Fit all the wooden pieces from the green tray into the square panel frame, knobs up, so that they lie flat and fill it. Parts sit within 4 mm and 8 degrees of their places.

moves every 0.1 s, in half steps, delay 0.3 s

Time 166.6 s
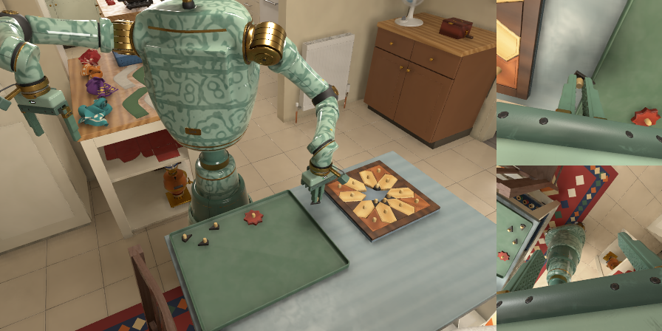C539 R365623434499600500403499526110e325569491 L550703446500600500414500449011e561644515

L607504522502508500500e503480530
L601506519502506500500
L591510518500506500500
L570516512500506498500
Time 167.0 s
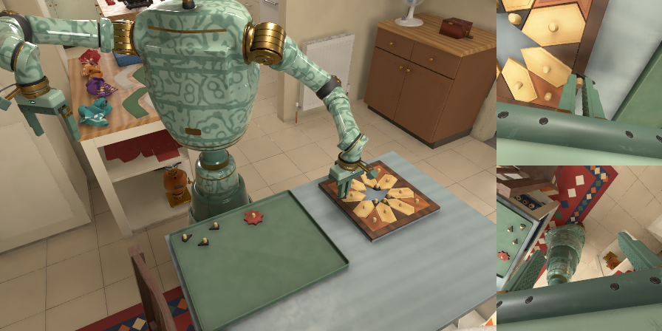C539 R365623434499600499403499526110e325569491 L573703451500600500411500454011e564638520

L545522507
L520518502
hold
hold
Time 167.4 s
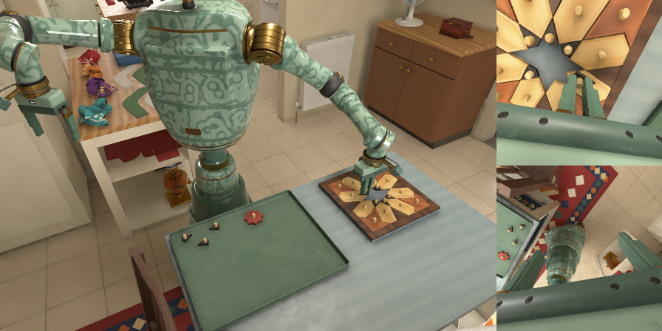C539 R365623434499600499403499526110e325569491 L592704455499600500409499458011e566636519

L498504498
L498506498
L500514498
L500524496
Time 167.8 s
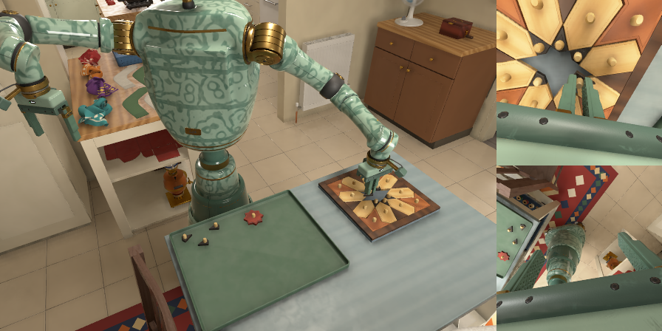C539 R365623434499600499403499526110e325569491 L595706456500600500409500458011e566636518

L500526496
L500524496
L498520496
L496518496
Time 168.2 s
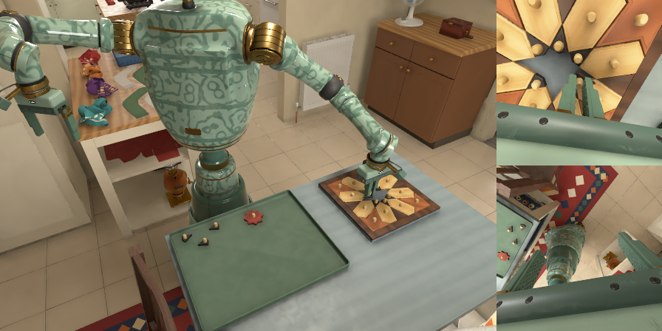C539 R365623434499600499403499526110e325569491 L595709456500600500409500458011e566637517

L496514496
L496510496e488506517
hold
hold
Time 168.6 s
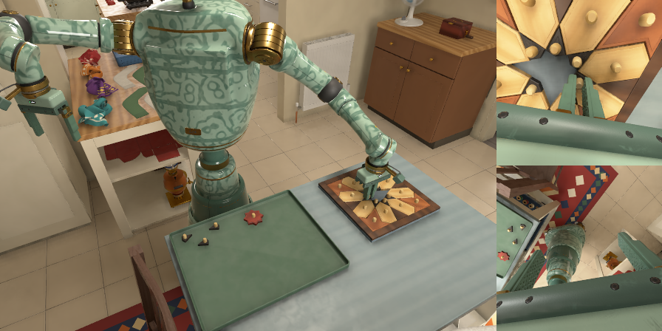C539 R365623434499600499403499526110e325569491 L595712456500600500409500458011e565639516

hold
L498504496500500502510
L498504496500500502508
hold
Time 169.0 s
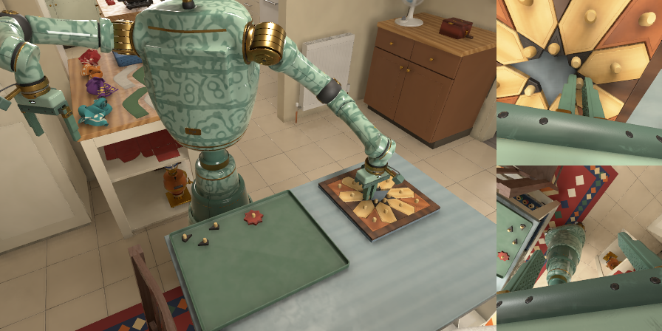C539 R365623434499600499403499526110e325569491 L595712455500600500409500458011e564640516

hold
L498492498
L496472496
L475464489500496500500
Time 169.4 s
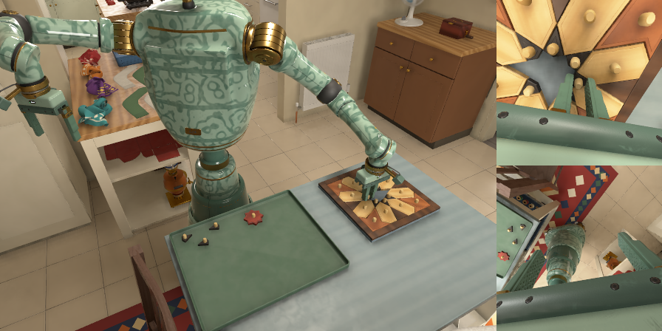C539 R365623434499600500403499526110e325569491 L594713455499600500409499458019e564640516

L441470480500490500500
L412484471500484500507
L396494467500480500500e480512520
L389502464500478500500e477520511
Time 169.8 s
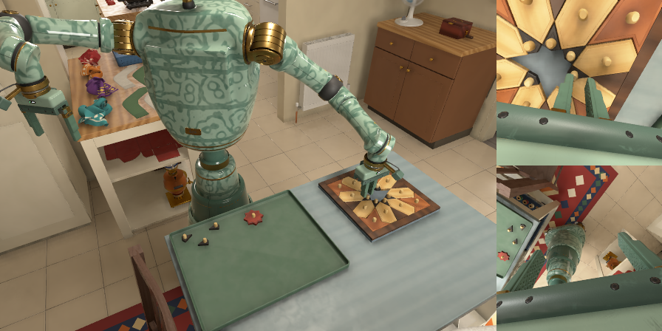C539 R365623434499600499403499526110e325569491 L591707454500600499410500457019e565638518

L385504464500476502500e478522504
L385504464500476502500e480522498
L385504464500476502500e477524492
L385504464500476502500e474528487
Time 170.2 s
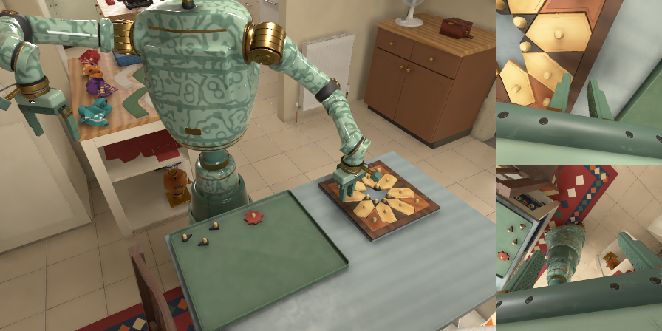C539 R365623434499600500403499526110e325569491 L570705448501600499417501444026e563641518

L385504464500476502500e470532483
L385504464500476502500e466534480
L387502464500476502500e459534476
L388502466500476502500e453536473
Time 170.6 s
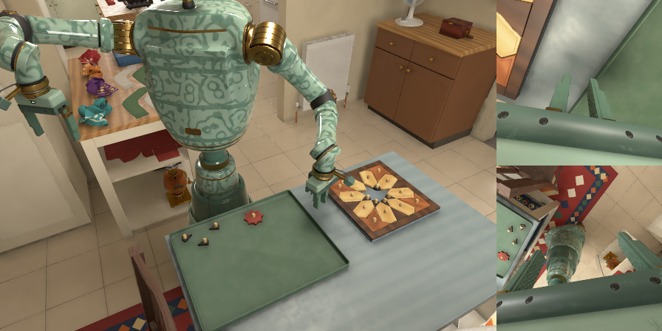C539 R365623434499600499403499526110e325569491 L547705442501600500428500431026e558647511

L386504466500478502500e445536472
L386504466500478502500e436536471
L388502466500476500500e428534472
L388502466500476500500e421530474
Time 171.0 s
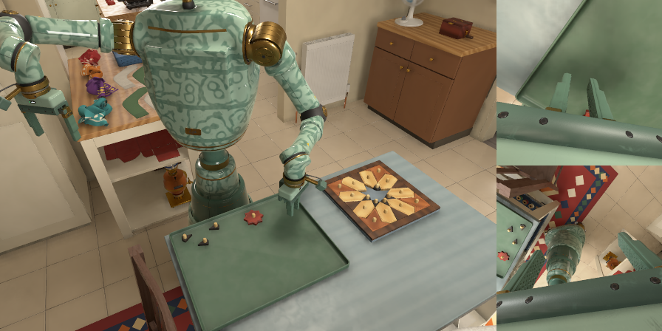C539 R365623434499600499403499526110e325569491 L523705435501600500441500419026e549656501

L388504466500476502500e417524475
L388504466500476502500e415518477
L390504466500476500500e413514479
L389502464500478500500
